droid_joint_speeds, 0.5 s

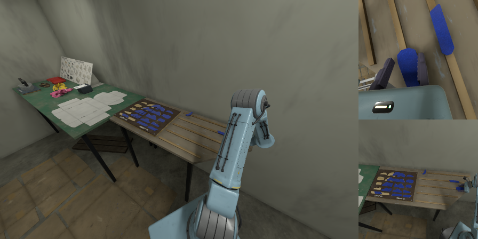R joints 49 44 -30 112 50 90 0, 351 -386 23, 70 32 -64, 41 -91 -1, 53. Torso joints 420. Head -26 38. Camera 17 147 621, 71 -35 -62, -44 -90 0

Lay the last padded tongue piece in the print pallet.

[0.00, 0.00, 0.00, 0.00, 0.00, 0.00, 0.00, 0.41, 0.000, 0.00, 0.00]
